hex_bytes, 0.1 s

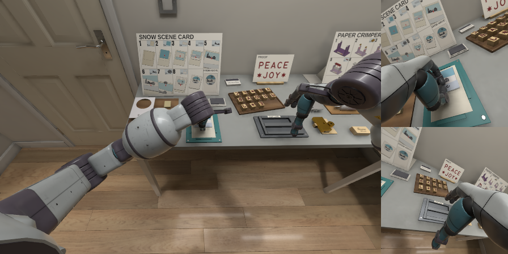R 363 401 380, 0 100 0, 29 0 96, 119, tips 21 -14 152, 30 130 154, 6 130 155. L 51 548 466, 12 99 1, 14 0 -99, 0, tips 24 -45 133, 27 -71 136, 9 -55 87. Base. Head 17 51. Camera 557, 0 77 64, 100 0 0

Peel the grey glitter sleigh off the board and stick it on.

8008008008008008000008008008008008008008008008008038007EF800800800FFF800800800800800800800800800800800800800800
